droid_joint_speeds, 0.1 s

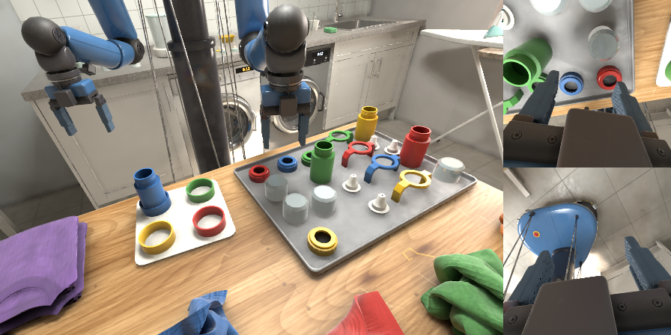R joints 9 -21 133 0 -112 -9, 289 -250 146, 0 0 -100, 0 -100 0, 94. L joints 6 2 110 1 -112 -6, 438 254 137, 0 -1 -100, 0 -100 1, 71. Torso joints 772. Base. Camera 928 167 423, -81 1 -58, 7 100 -7

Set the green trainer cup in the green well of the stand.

[0.00, 0.00, 0.00, 0.00, 0.00, 0.00, 0.00, 0.65, 0.05, -0.14, 0.00, 0.09, -0.65, 0.25, 0.000, 0.000, 0.000, 0.00]
